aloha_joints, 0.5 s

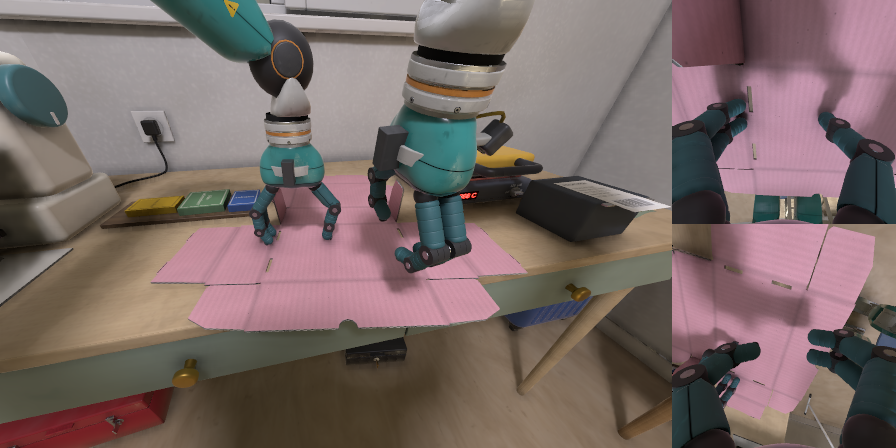R joints 100 52 -86 125 -113 76 79, 414 -71 834, 23 5 -97, -91 -34 -24, 46, tips 0 -32 129, 12 31 131, -12 31 131. L joints 118 36 -116 88 -75 52 -20, 508 63 778, 2 0 -100, 4 -100 0, 80, tips 0 47 145, 12 -49 146, -12 -50 146. Torso joints 430. Base. Head 0 31. Camera 191 0 988, 85 0 -52, 0 -100 0
[2.055, 0.636, -2.031, 1.535, -1.302, 0.904, -0.352, 0.63, 0.000, 0.047, 0.145, 0.012, -0.049, 0.146, -0.012, -0.050, 0.146, 1.742, 0.904, -1.497, 2.181, -1.964, 1.332, 1.374, 0.37, 0.000, -0.032, 0.129, 0.012, 0.031, 0.131, -0.012, 0.031, 0.131, 0.430, 0.000, 0.000, 0.000, 0.002, 0.548]

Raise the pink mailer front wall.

[2.031, 0.636, -2.036, 1.527, -1.313, 0.876, -0.363, 0.62, 0.000, 0.048, 0.146, 0.012, -0.047, 0.146, -0.012, -0.047, 0.147, 1.699, 0.881, -1.478, 2.322, -2.045, 1.465, 1.810, 0.36, 0.000, -0.032, 0.129, 0.012, 0.031, 0.131, -0.012, 0.031, 0.131, 0.429, 0.000, 0.000, 0.000, 0.002, 0.548]
